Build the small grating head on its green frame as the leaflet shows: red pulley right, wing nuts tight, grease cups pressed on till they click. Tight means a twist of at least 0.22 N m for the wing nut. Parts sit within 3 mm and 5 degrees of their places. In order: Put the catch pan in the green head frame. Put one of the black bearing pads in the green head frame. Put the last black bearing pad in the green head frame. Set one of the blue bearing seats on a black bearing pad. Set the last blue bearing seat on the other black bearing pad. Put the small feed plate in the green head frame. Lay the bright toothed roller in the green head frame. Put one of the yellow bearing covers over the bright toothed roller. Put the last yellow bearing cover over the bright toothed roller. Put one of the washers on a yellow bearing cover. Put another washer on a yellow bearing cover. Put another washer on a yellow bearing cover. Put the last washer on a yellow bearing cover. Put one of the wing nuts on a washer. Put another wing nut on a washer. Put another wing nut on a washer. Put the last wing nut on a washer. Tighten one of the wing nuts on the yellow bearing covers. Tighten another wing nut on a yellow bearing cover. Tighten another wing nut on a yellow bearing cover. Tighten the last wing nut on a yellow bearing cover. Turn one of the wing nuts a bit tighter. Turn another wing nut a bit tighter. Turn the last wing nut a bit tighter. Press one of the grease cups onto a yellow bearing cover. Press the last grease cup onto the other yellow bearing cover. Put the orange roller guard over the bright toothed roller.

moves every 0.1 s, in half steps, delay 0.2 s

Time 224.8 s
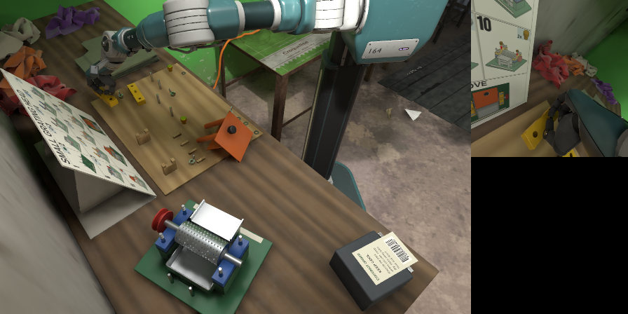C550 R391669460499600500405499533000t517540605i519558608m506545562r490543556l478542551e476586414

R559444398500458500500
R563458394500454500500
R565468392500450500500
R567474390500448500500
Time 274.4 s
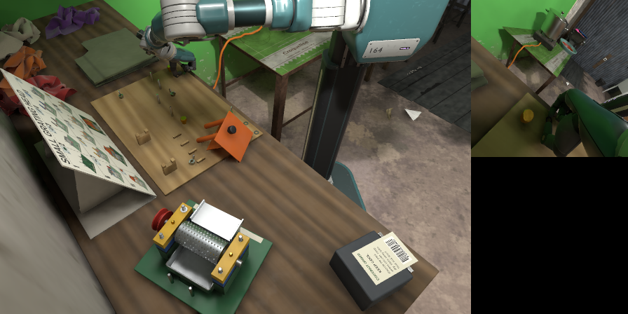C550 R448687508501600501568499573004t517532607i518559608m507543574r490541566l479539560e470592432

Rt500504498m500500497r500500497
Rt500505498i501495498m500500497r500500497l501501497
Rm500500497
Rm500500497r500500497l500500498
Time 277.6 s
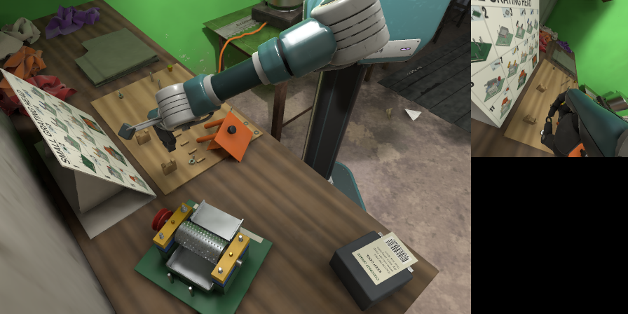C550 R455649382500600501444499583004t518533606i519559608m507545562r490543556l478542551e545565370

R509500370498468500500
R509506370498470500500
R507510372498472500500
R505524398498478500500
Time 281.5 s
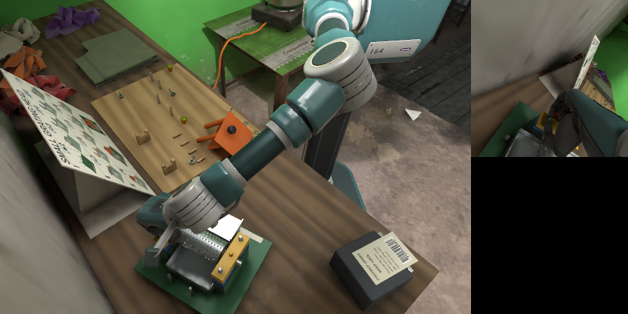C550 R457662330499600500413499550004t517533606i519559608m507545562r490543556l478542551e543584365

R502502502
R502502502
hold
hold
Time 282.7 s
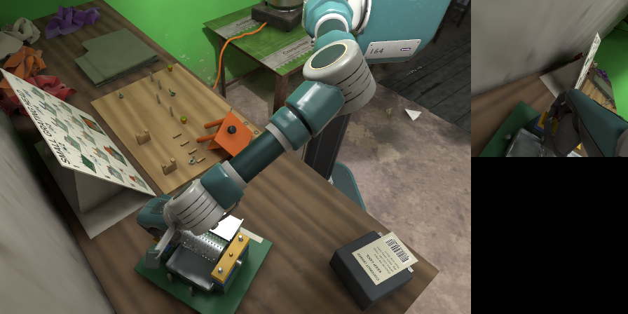C550 R457664330499600500413499550008t518531607i519561608m507545562r490543556l478542551e543585365

R502496502t500498500i500501500
R502490504
R502478504t499500500i499500500m500499502r500499502l500499501
R502464502t500501500m500499505r501497503l501498504
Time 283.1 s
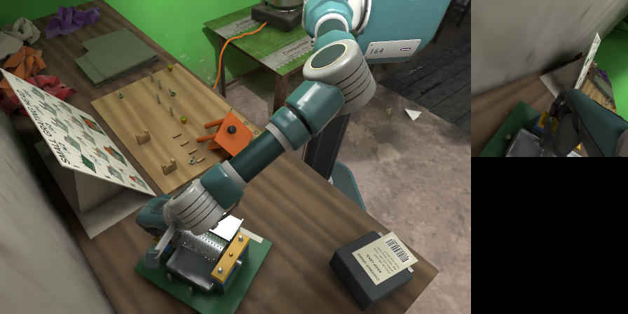C550 R457663330499600500413499550012t518528607i519564608m507545562r490543556l478542551e543585365

R502460502m500499506r500498506l500499503
R502476504m500500506r500499504l501498505
Rm500500506r500500503l500500503
Rm500500505r500500502l500500503
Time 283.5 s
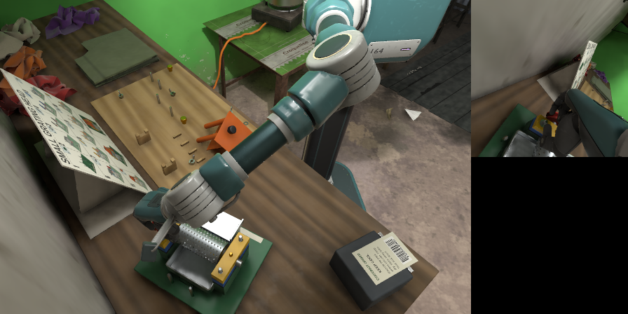C550 R457657330499600500413499550011t517529607i518564608m507544568r490540560l478541554e544581365

Rm500499504r500500502l500500502
R504484504500506500500t500497500i500503500r500500502
R504444506498520500500r500500502
R506404510498536500500r500500502l501500501
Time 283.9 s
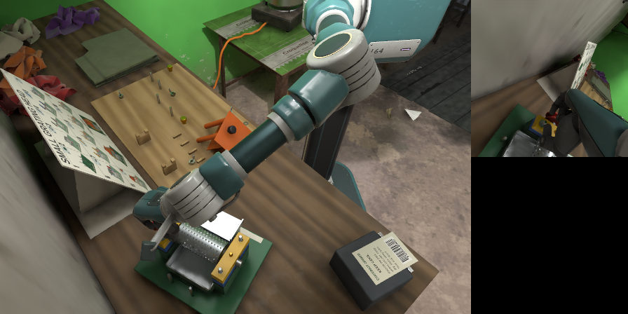C550 R457657330499600500413499550010t518529607i518565608m507543573r490540563l478540558e544580365

R511380520500550500500r500500502
R515378534502560500500
R523388551500564500500l500499501
R530404567500566498500
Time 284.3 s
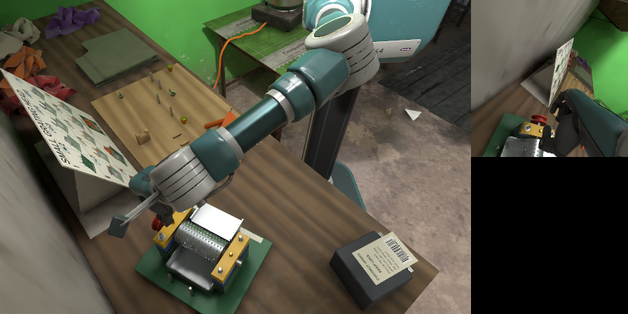C550 R459636333499600500432499573014t518526607i518567608m507543574r490540565l479540559e542574367

R538424581500566498500
R540442589502566498500
R542456591502566500500
R540468591502566500500
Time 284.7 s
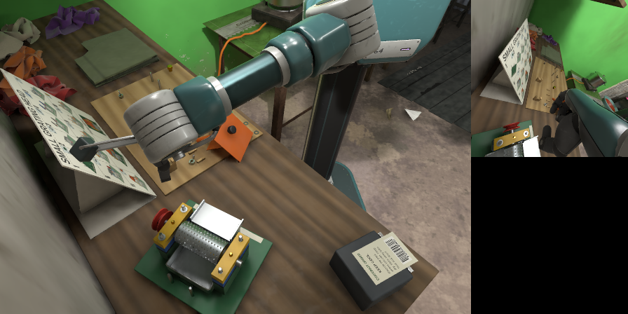C550 R465618347499600500474500596015t518526607i518568608m507543574r490540566l478539560e541565370

R540478593502566498500
R540484593500566498500e502472514
R540488593500566498500e498468516
R540492591500566500500e491454528
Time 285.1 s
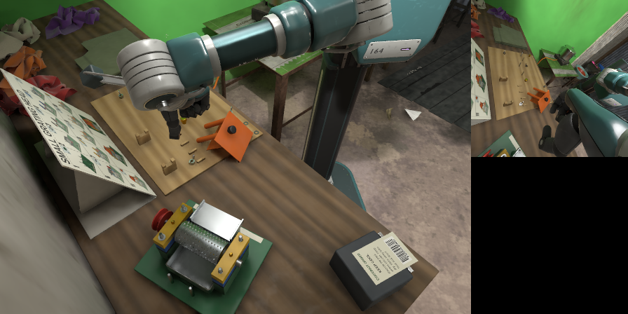C550 R473611366500600500522500598015t518526607i518568608m507543574r490540566l478539560e545559373

R540498589502566500500e483436542
R540502589502566498500e475428555
R540506589502566498500e475436555
R540510589500566498500e483460540
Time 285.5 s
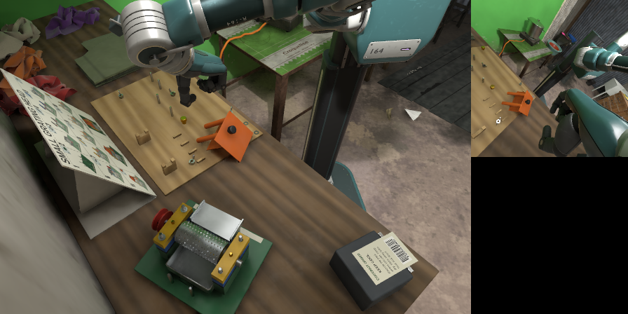C550 R481610385500600500565500576015t518526607i518568608m507543574r490540566l478539560e545548379

R540514585500566500500e489478522
R540518583502564500500
R538524583502564500500
R538532583500564500500
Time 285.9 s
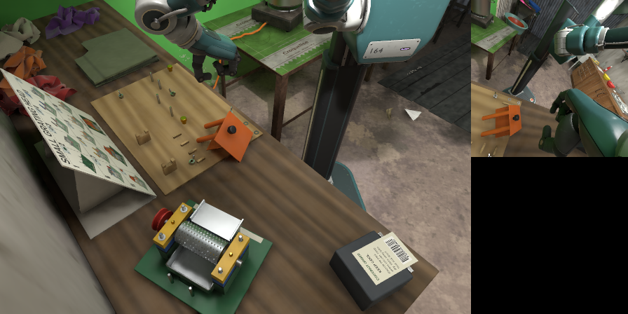C550 R489613404500600500594500535015t518526607i518568608m507543574r490540566l478539560e542537388

R536540583500566500500
R534550579500566500500
R532562571500564500500e430510518
R530572563500564500500
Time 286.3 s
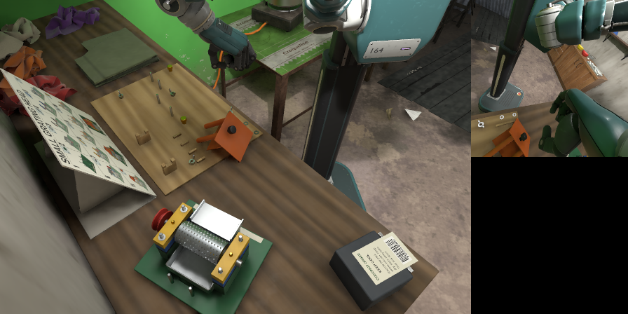C550 R497621421501600500599499487015t518526607i518568608m507543574r490540566l478539560e537536390

R527584555500564500500
R521594547500564500500
R517606538500564500500
R513616530500564500500
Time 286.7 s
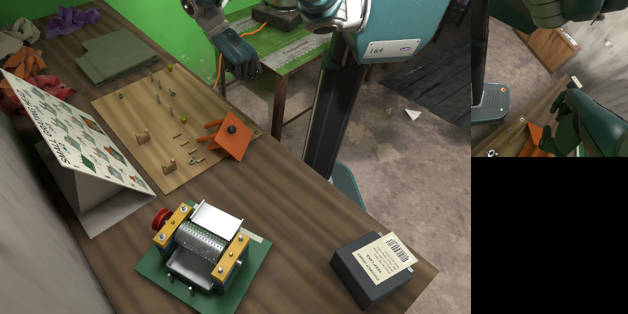C550 R502638434501600499582499442015t518526607i518568608m507543574r490540566l478539560e520540395

R511624522502562500500
R508624516502556502500
R506610508500546502500
R504584504500532502500
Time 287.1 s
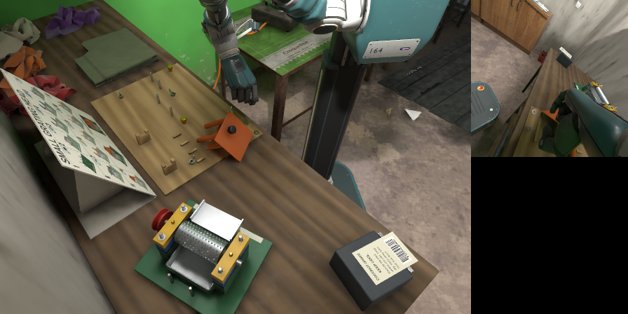C550 R505664440501600499546499411015t518526607i518568608m507543574r490540566l478539560e493553407

R502544500500516502500
R502512500
hold
hold
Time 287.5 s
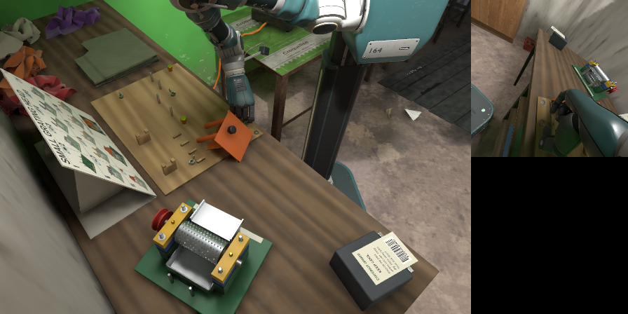C550 R505679440501600499528499404015t518526607i518568608m507543574r490540566l478539560e479566420

hold
hold
R500500500
hold
hold
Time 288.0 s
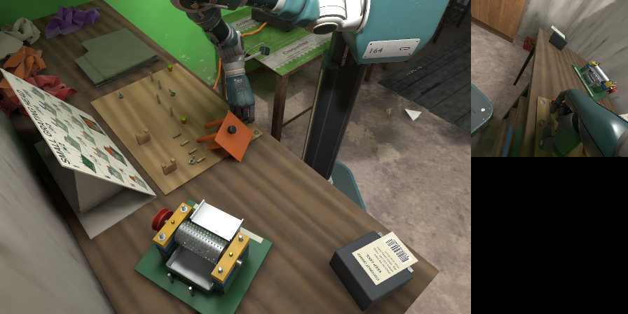C550 R505679440500600499528499404015t518526607i518568608m507543574r490540566l478539560e479566420

R502500500
R502504500
R502508500
R502510500
R502510500
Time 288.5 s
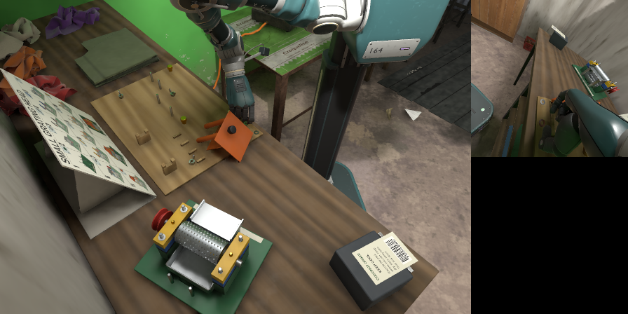C550 R505680440500600499528499404015t518526607i518568608m507543574r490540566l478539560e479566420

R502512500
R502512500500498502500
R502510500
R502510500
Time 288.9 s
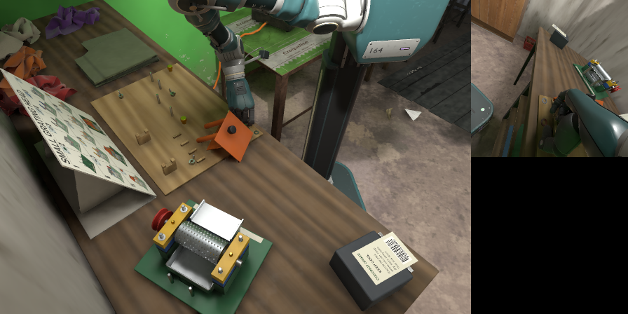C550 R505683440500600499528499404015t518526607i518568608m507543574r490540566l478539560e478568421

R502512500
R502512500
R502510502
R502510502
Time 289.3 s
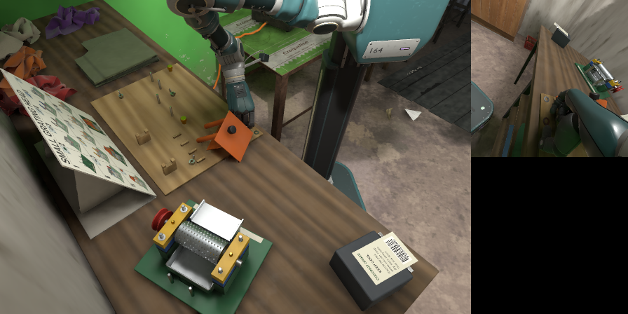C550 R505685440500600499529499404015t518526607i518568608m507543574r490540566l478539560e477570422

R502508502
R500504500
R500504500
hold
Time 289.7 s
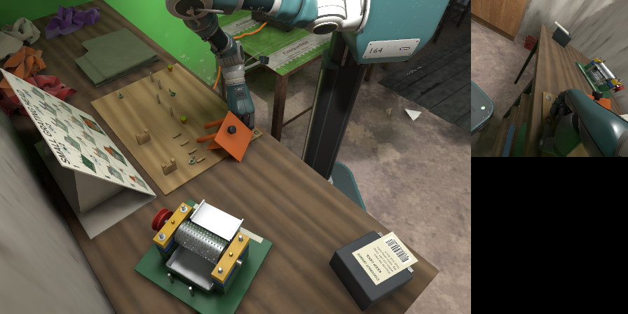C550 R505687440500600499529499404015t518526607i518568608m507543574r490540566l478539560e476572424

R502500500
hold
Rt499500500i499500500
Ri499500501
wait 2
R502500502t500501500
Rt501505500i501495500
hold
Ri501495500
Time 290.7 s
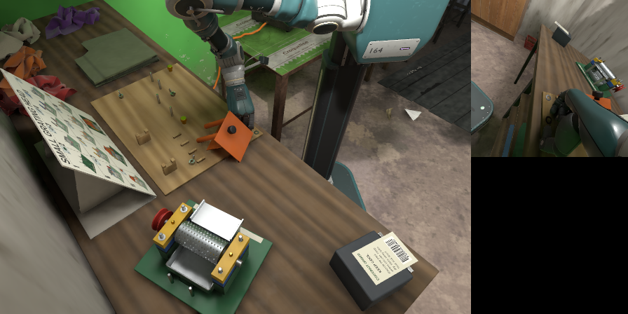C550 R505687440500600499529499404014t517526606i517567608m507543574r490540566l479539560e476572424

Rt500502500i500495500
Ri500495500
Rt500502500i500495500
Rt500503500i501495500
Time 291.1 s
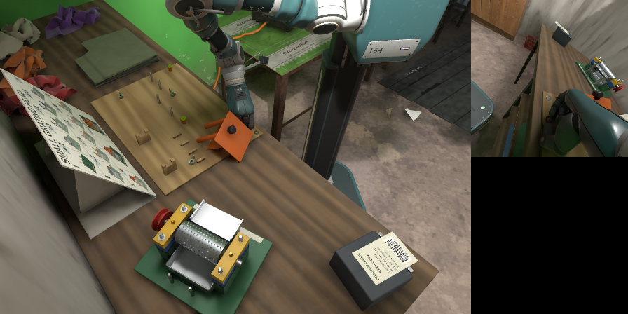C550 R505687440500600499529499404007t518531606i518561608m507543574r490540566l479539560e476572424

R502502500i500498500
Rt500501499i500498499
Rt501504497i501496497m500500497r500500497l501500498
hold
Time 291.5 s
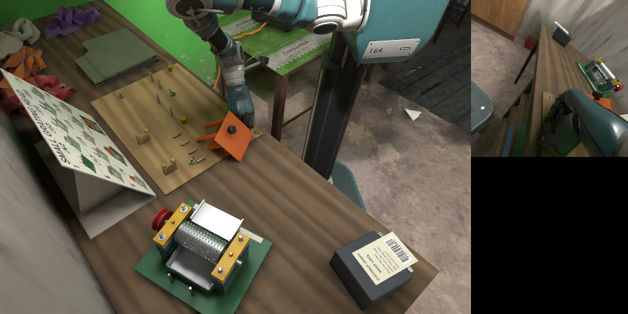C550 R505687440500600499529499404004t517532607i518558608m507543574r490540566l479539560e476572424

R502500500t500505498i501494498m500500497r500500497l501501497
Rt500504499m500500497r500500497l501500497
Rm500500497r500500497l501500497
Rt500502502i500498502m499500504r500500504l500500503
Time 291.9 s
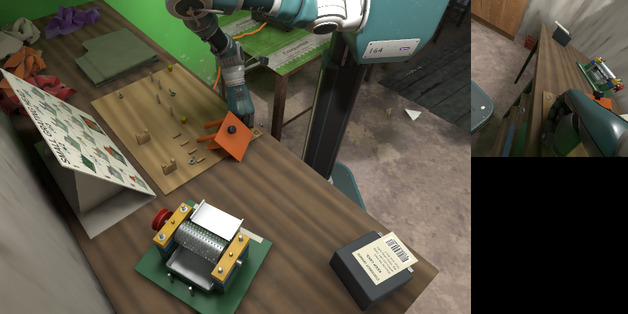C550 R505687440500600499529499404000t518536604i519554606m507543571r490540563l479539557e476572424

Rt500502502
Rt499503502
Rt500504500
Rt500500499
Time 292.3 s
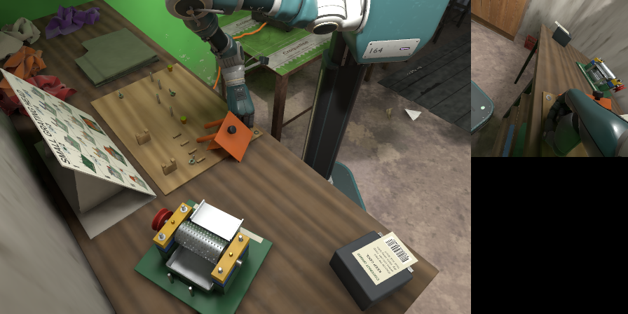C550 R505687440500600499529499404000t518538606i519552607m506543573r490540565l479539558e476572424

Rt500503498i500496498m500501499r500501498l500500499
Rt501505497i501494497m500500497r500500497l500500497
R500502500r500500497
Rm500500497r500500497
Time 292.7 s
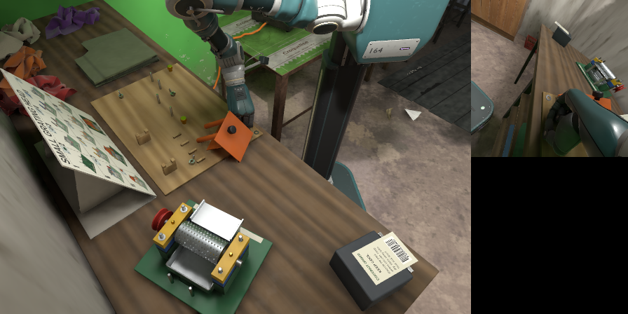C550 R505687440500600499529499404000t517540606i519551608m506543573r490540565l479539558e476572424

Rm500500497r500500497l501501498
Rm500500497r500500497l501501498
Rm500500497r500500497l501501498
R502502502t500502499i500498499m500500497r500500497l500500498
Ri500499499
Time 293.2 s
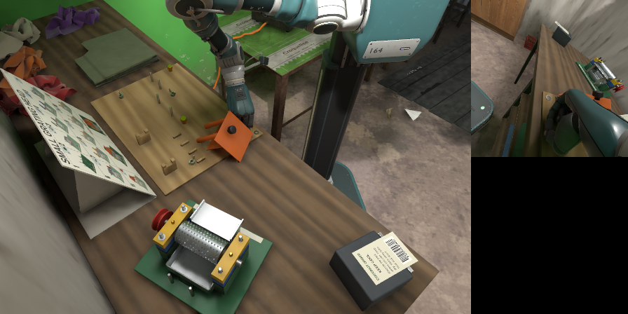C550 R505687440500600499529499404000t518540606i519550607m506543569r490540561l479540555e476572424

Rt500498500i500503500m501500500r499500500
Rt500492502i499511501m500501503r500500503l500500503
Rt500487500i498517501m500500504r500500504l500499503
Rt500488501i498516501r500499504
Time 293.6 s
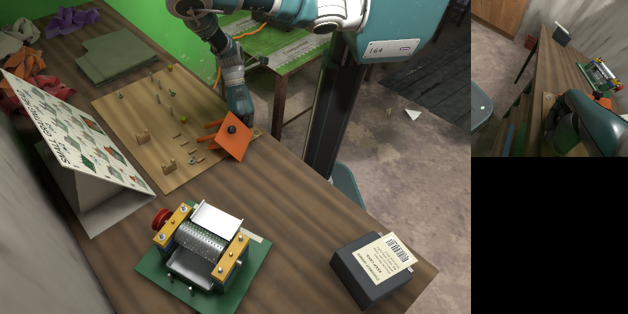C550 R505687440500600499529499404000t517539606i519551607m506543566r490540559l479540553e476572424

Rt500488502i498513501m500500506r500500502l500500502
Rt500492500r500500502l500500502
Ri499505500r500500502
Rm500500501r500501503l501499502
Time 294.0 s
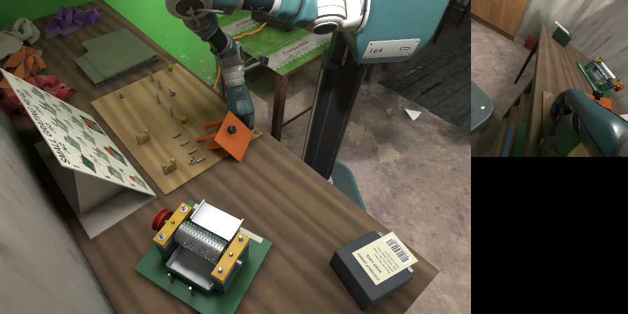C550 R505687440500600499529499404013t517528606i518568607m506543571r490539563l478539557e476572424

Rt500504500i500498500m500500499r500501501
R502500500t500508499i501494499m500500497r500501498l500500498
R502488500l501500497
R504476502m500500497r500500497
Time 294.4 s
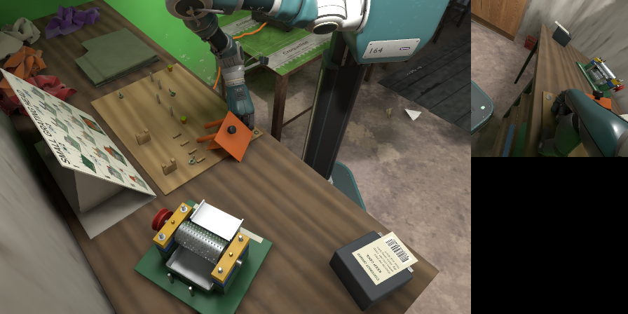C550 R505687440500600499529499404020t517523606i517571607m506544574r490540566l479539559e476572424

R504470502i500498500m500500497r500500497l501501498
R504472502t499495502i499502502m500500503r500500503l500500503
R502478502t500496502r500500502l500500502
R502484502l500499502
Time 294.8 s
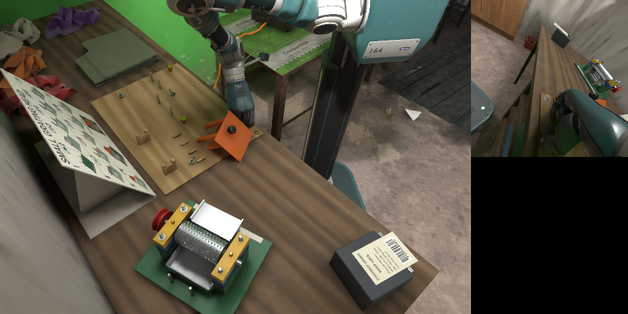C550 R505683440500600499529499404009t517531605i518565606m506544571r491540562l479539556e477569422

R502490500t500499500i500501500r499500502l500500502
hold
Rl500500501
hold
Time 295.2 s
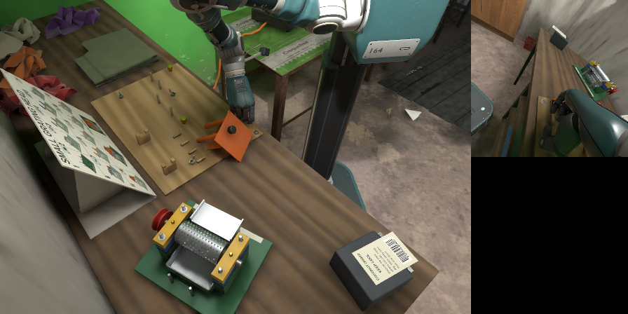C550 R505680440500600499529499404014t517527607i517568608m506544574r490540565l479539558e479566420

hold
hold
hold
hold
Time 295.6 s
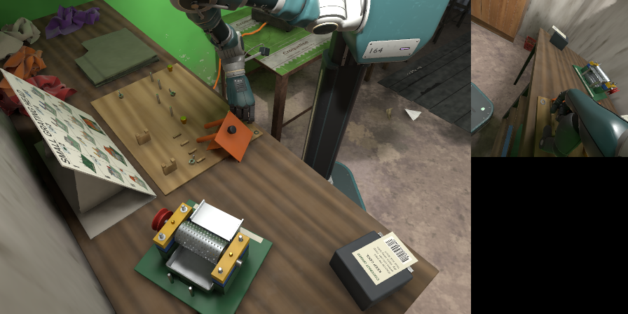C550 R505680440500600499529499404015t517526606i517568608m506544574r490540566l479539560e479566420

hold
B499502500
B494509500
B487519500
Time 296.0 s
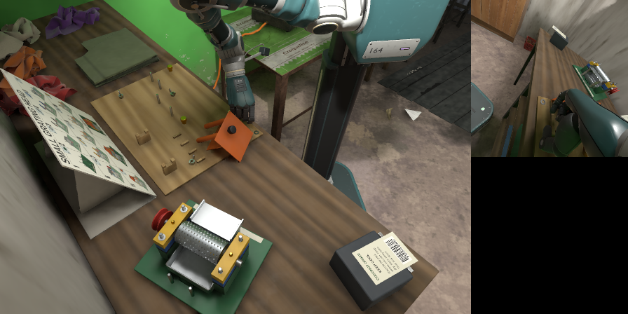C550 R505680440500600499529499404015t517526606i517568608m506544574r490540566l479539560e479566420

B480529500
B474538500
B468546500
R502500502 B465551500
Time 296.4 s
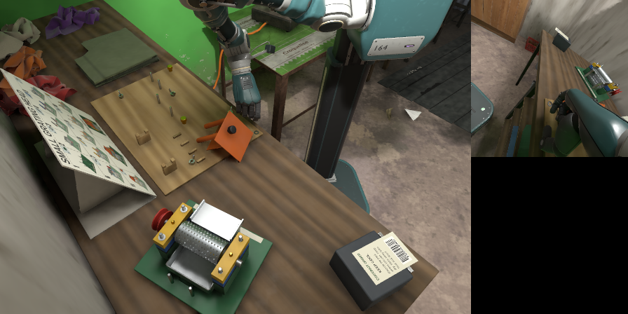C550 R511680445500600499529499404015t517526606i517568608m506544574r490540566l479539560e486566425

B464553501
B464553501
B465551501
B467548500
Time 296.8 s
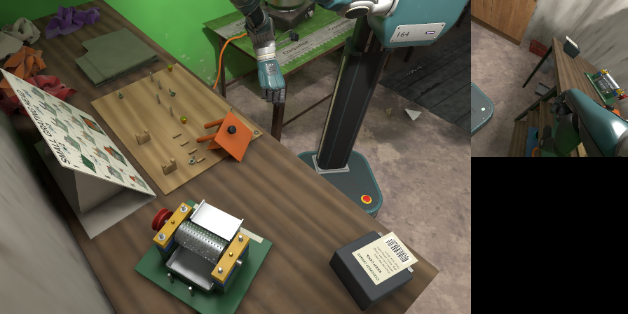C550 R532680461500600499529499404015t517526606i517568608m506544574r490540566l479539560e506567441

B471542500
B477534500
B483525500
B490515500
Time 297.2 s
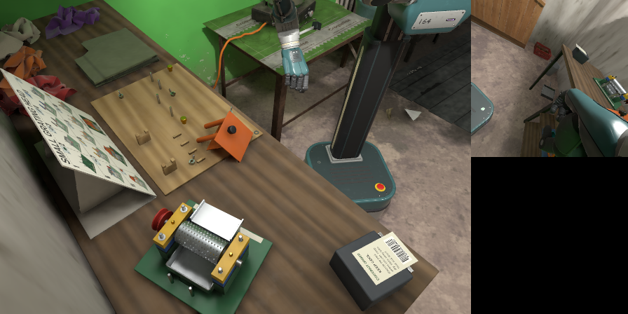C550 R552680477500600499529499404015t517526606i517568608m506544574r490540566l479539560e525567457

hold
hold
B500500500
hold
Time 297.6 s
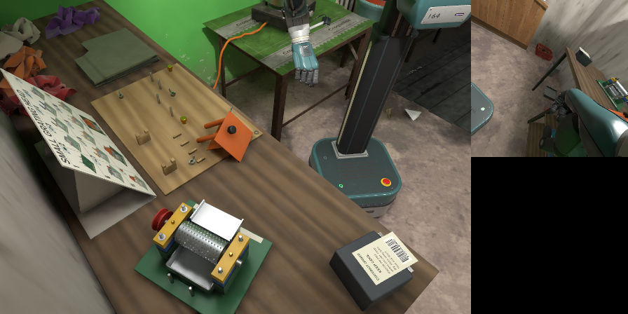C550 R559680483500600499529499404015t517526606i517568608m506544574r490540566l479539560e532567462

hold
hold
hold
hold
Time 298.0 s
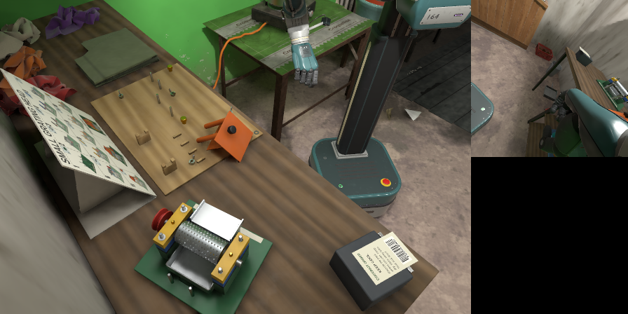C550 R558680483500600499529499404015t517526606i517568608m506544574r490540566l479539560e532566462

hold
hold
R502504502
R502514502e500514500
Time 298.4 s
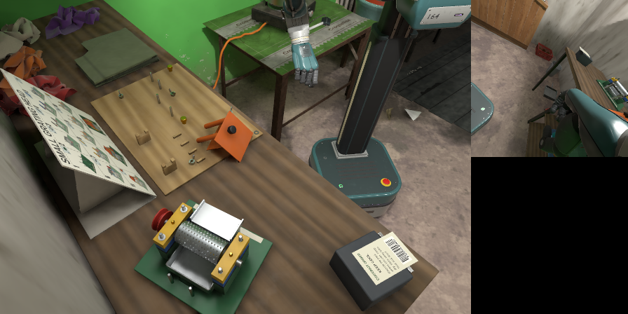C550 R558680483500600499529499404015t517526606i517568608m506544574r490540566l479539560e532566462

R502522500e502524498
R502530500e502532498
R502538500e500538500
R502546500e498548502
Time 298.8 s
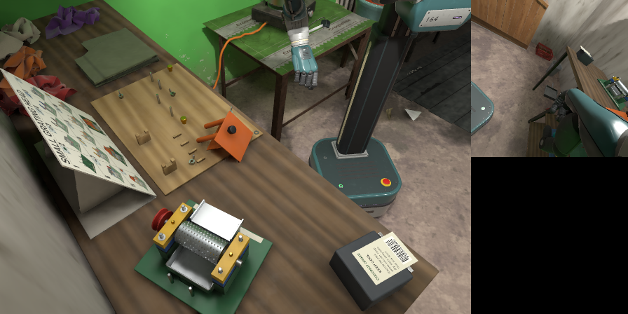C550 R558683483500600499529499404015t517526606i517568608m506544574r490540566l479539560e532569463

R502552500e494552506
R502548502e496546504
R502544502e498544502
R502540500e500542500
